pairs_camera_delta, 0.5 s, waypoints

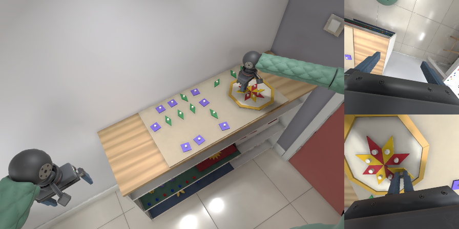R 407 -147 1198, 8 58 81, -75 57 -33, 11. L -321 247 674, 8 57 81, -83 49 -27, 110. Base. Camera 990, -8 -57 -82

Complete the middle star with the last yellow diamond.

R: position x=+9 y=-3 z=+5 rotation rx=-0.2 ry=-0.6 rz=-0.8 grip=-11 | L: position x=-1 y=+0 z=+1
